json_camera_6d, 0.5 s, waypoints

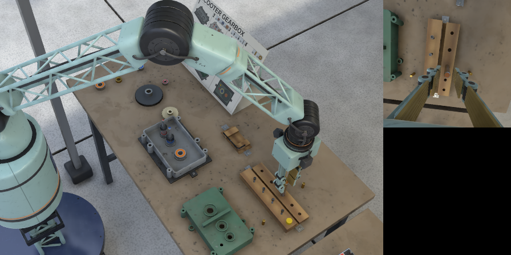R 316 184 1678, 0 61 79, 84 -44 33, 36. Camera 1547, 0 -60 -80
{"arm": {"position": [0.316, 0.184, 1.678], "rotation": [-0.549, -0.662, 0.509, 0.836, -0.436, 0.334], "gripper": 0.036}}

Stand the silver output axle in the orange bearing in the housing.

{"arm": {"position": [0.316, 0.184, 1.678], "rotation": [-0.546, -0.664, 0.510, 0.838, -0.433, 0.333], "gripper": 0.000}}
